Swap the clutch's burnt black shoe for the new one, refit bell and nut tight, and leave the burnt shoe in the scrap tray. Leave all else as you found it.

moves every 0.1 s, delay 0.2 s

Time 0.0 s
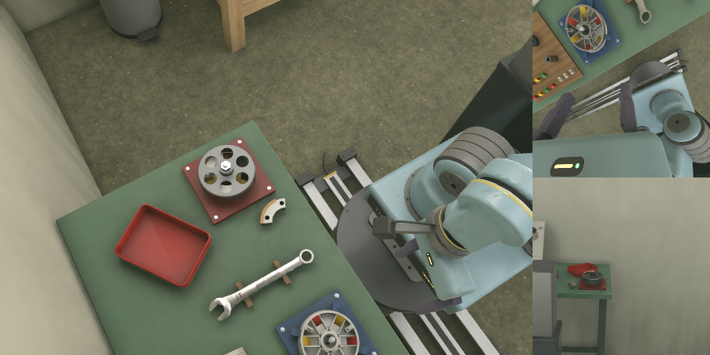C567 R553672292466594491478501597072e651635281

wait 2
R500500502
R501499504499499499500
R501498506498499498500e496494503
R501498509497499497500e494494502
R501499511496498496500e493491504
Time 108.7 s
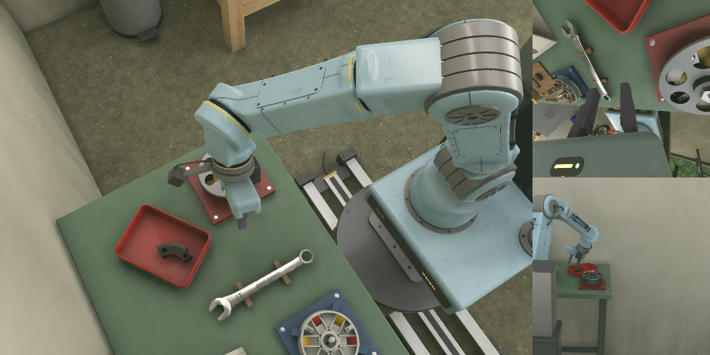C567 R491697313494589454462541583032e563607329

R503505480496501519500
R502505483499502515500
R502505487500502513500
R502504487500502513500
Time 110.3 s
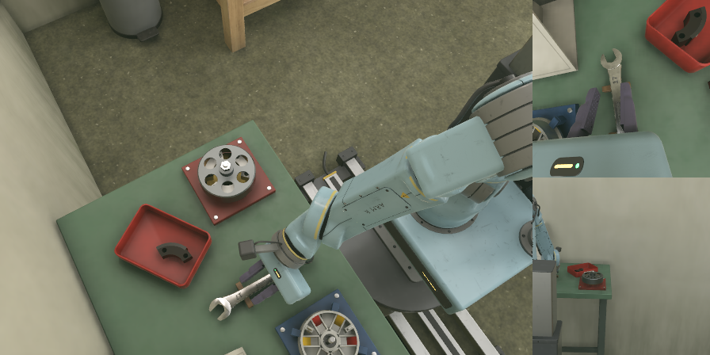C567 R494708289431561463451497587032e573608310

R501506501500498500500
R501513502500497500500
R500515501
R500512500
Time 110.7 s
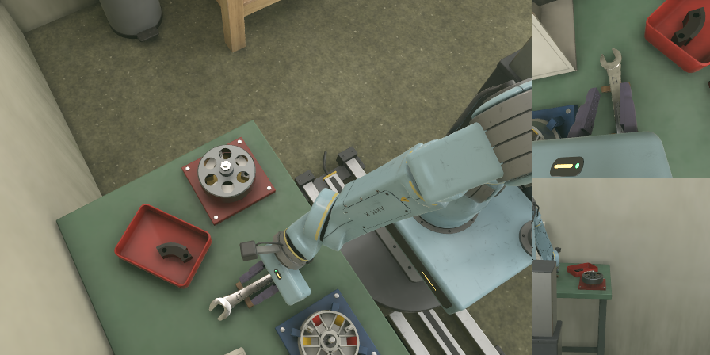C567 R494710290431561462449497586031e571609308

R501509499
R502506498
hold
hold
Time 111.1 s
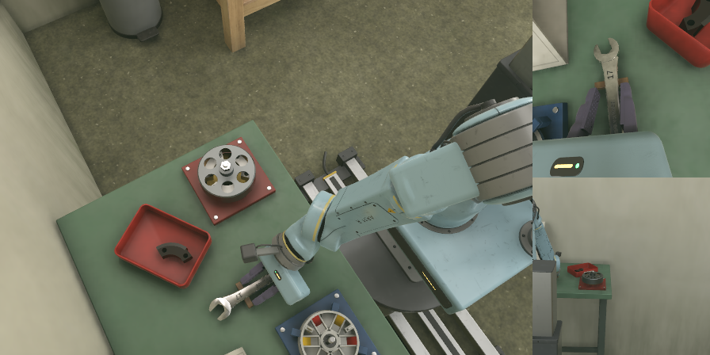C567 R494715289431561461448497586032e568612305

hold
R500500500500500500468
hold
hold
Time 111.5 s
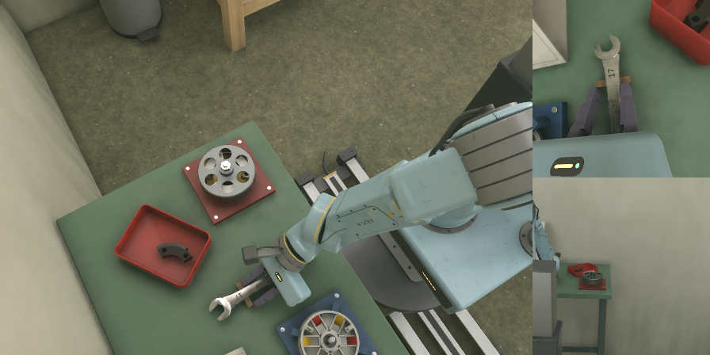C567 R494715289431561461448497586031e568612304

hold
hold
hold
R500497500
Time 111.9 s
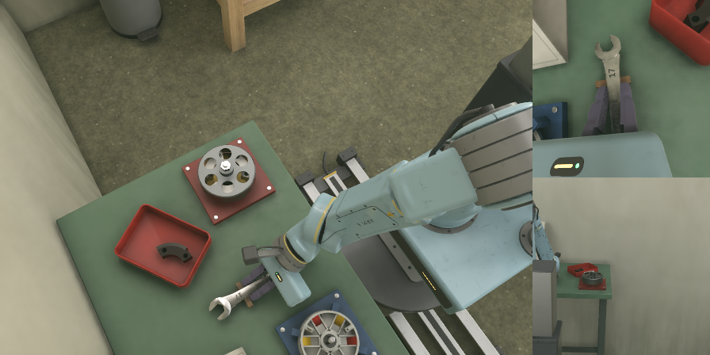C567 R494715289431561461448497586018e568612304

R500493500
R498483504499497500500
R494472512499491500500
R492466518500487500500
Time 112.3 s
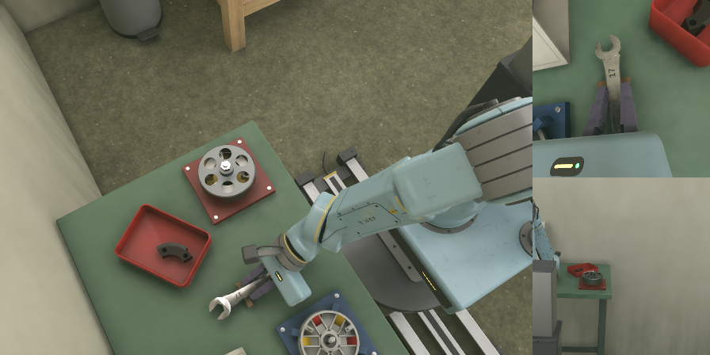C567 R494712289432561460447497585018e569610308

R491473520500486500500
R491482521500485500500
R490488522500485500500e490499524
R490488523500484500500e488501523
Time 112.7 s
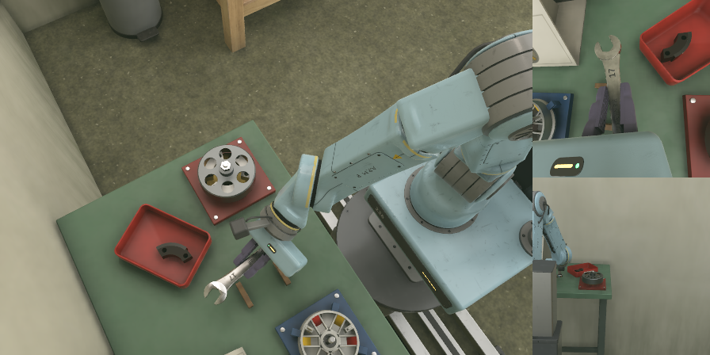C567 R490701298442561446431497572018e570605324

R489489525500482500500e484503519
R489491527500481499500
R489492529500480499500
R487493533500477500500
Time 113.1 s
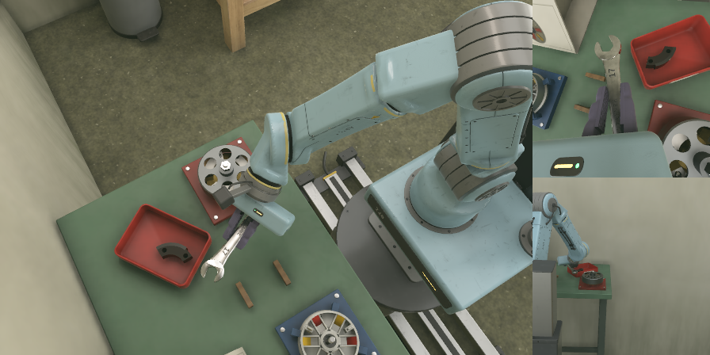C567 R486696309458561433414497551018e564606333

R485493538500474500500
R483494542500471499500
R483495545500469499500
R482497547500468499500
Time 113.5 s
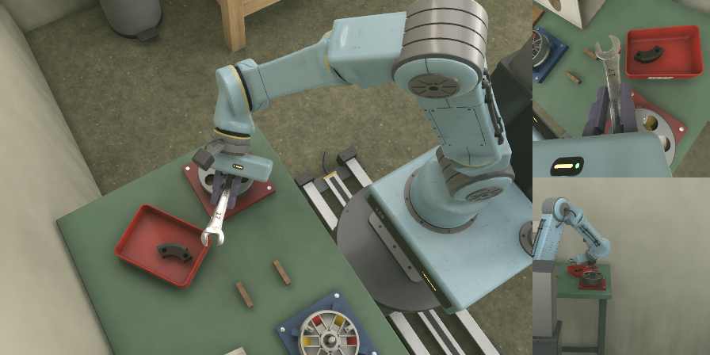C567 R480693325487562423401498515018e549613341

R483498545500470500500
R484500542500472500500
R486501537499476500500
R488503532499479500500
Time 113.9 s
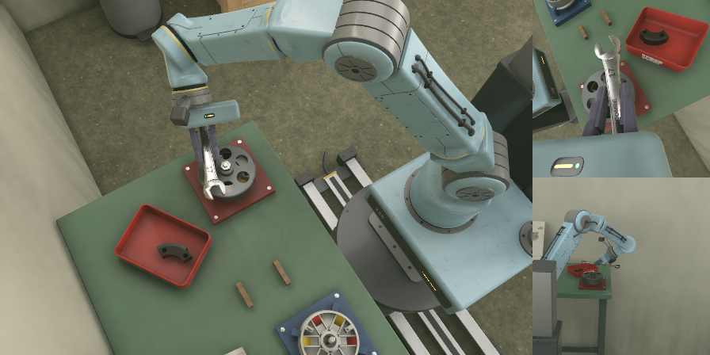C567 R474692343519562424403499475018e536623353

R489504529500481500500
R492510518500489500500
R497514506
R500510499
